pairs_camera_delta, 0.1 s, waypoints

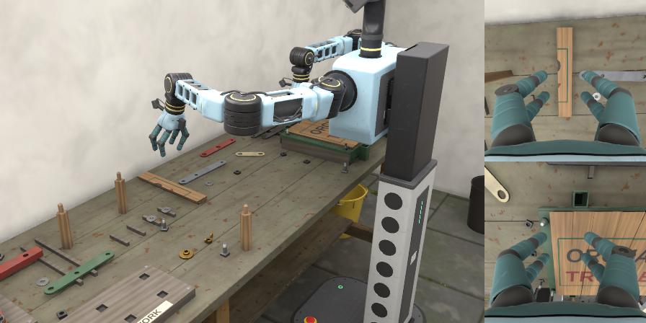R 215 -172 1882, 1 91 43, 59 -35 73, 53, tips 19 -34 131, 19 35 131, -19 34 131, -19 -33 131. L -234 -47 1573, -23 80 56, 64 -31 70, 51, tips 19 34 131, 19 -34 131, -19 -33 131, -19 34 131. Base. Camera 1593, -1 -91 -42

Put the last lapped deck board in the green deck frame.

R: position x=+0 y=+0 z=+0 grip=-1 index index_x=+0 index_y=-1 index_z=-1 middle middle_x=+0 middle_y=+0 middle_z=+0 ring ring_x=+0 ring_y=+0 ring_z=+0 | L: position x=+1 y=+36 z=+14 rotation rx=-3.9 ry=+1.8 rz=-4.8 grip=+1 thumb thumb_x=+0 thumb_y=+0 thumb_z=+0 index index_x=+0 index_y=+0 index_z=+0 middle middle_x=+0 middle_y=+0 middle_z=+0 ring ring_x=+0 ring_y=+0 ring_z=+0 | base forward=+0 left=+0 turn_left=+0.0
